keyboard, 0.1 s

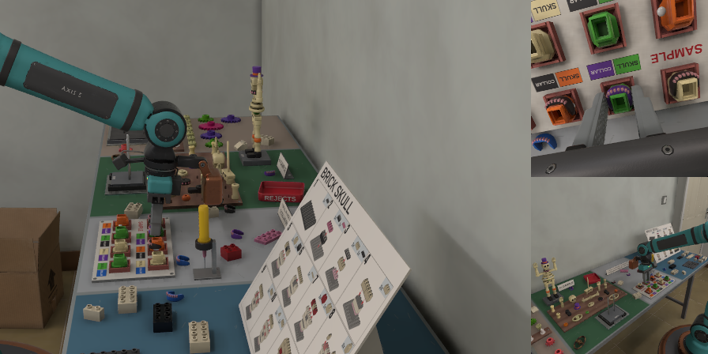R -231 608 1470, -12 99 -2, -16 0 99, 28. Base. Camera 641, 0 32 95, 100 0 0

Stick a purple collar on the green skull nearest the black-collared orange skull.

> x3
